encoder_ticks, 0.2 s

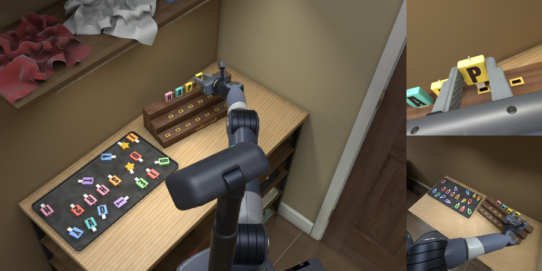R joints 25 79 32 84 35 83, 859 -235 170, 92 20 -34, 21 -98 0, 31. Torso joints 536. Base. Camera -463 421 1461, 59 -31 -74, -42 -91 4
2334,2941,2411,3003,2446,2989,31,536,0,0,2048

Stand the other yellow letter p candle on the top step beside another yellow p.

2334,2945,2406,3001,2446,2991,28,536,0,0,2048
